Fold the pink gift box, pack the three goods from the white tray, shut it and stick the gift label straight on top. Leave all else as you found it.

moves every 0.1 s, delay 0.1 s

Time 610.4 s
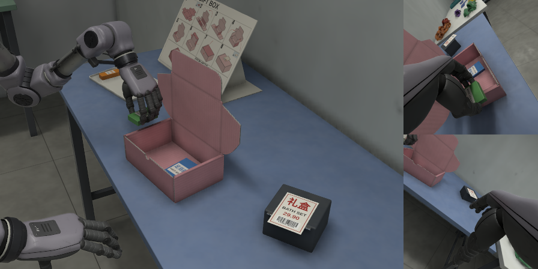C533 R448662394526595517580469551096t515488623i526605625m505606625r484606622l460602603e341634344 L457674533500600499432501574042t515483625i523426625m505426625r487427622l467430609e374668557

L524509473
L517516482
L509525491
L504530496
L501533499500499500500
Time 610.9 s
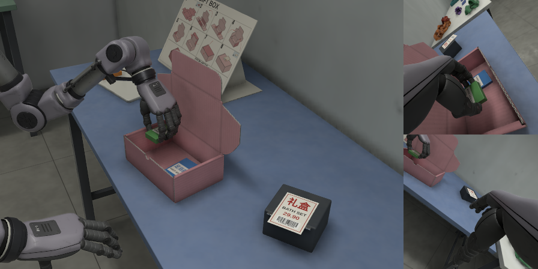C533 R448662394526595517580469551096t515488623i526605625m505606625r484606622l460602603e341634344 L469680520500600500432500573042t515483625i523426625m505426625r487427622l467430609e384669532

L500532500
L500526500
L500522500
L500517500
L500512500
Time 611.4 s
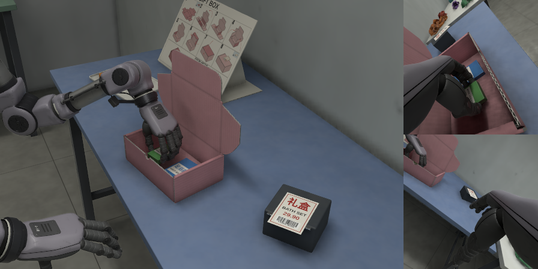C533 R448662394526595517580469551096t515488623i526605625m505606625r484606622l460602603e341634344 L469696520499600500431500572042t515483625i523426625m505426625r487427622l467430609e379671531

L500507500
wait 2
L500501500t500495500i500502500m500501500r500501500
Lt501500500i500500501m500501500r500500501
Lt500501500i500499500m500499500r500499500l500499500
hold
Lt499500500i500499499m500498500r500499499l500498500
Lt500501500i500498500m500498500r500498500l500498500
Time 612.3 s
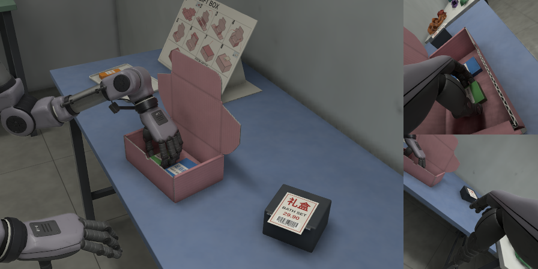C533 R448662394526595517580469551096t515488623i526605625m505606625r484606622l460602603e341634344 L469700520500600500431500572046t514486625i523425625m505425625r487425622l467429609e378672531

Lt500505500i501495500m500494500r500495500l499495500
Li501493500m500491500r499492500l498491500
L500500500t500503500m500491500l498491500
Lm500493500l499493500
L500500500t500499500m500495500r500499500
hold
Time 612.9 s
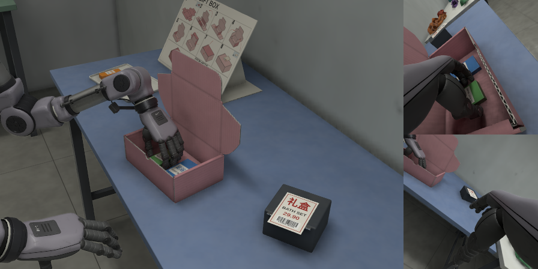C533 R448662394526595517580469551096t515488623i526605625m505606625r484606622l460602603e341634344 L469700520500600500431500572058t515490625i524418625m505416625r486417622l465418609e378672531

L500493500m500498501
L500481500m500500501
L501467500m500503500
L500457500m500504500
L497456504
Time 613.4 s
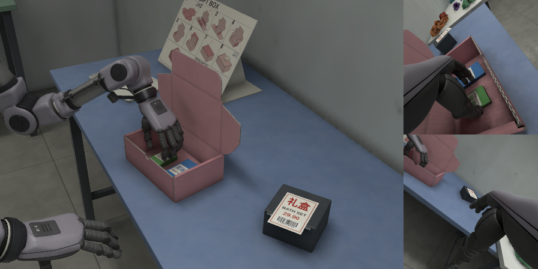C533 R448662394526595517580469551096t515488623i526605625m505606625r484606622l460602603e341634344 L469689520500600500431500572057t515489625i524417625m505415625r486417622l464417609e380671531

L491462510
L482475520500501500500
L473487529
L468496536
L466500539
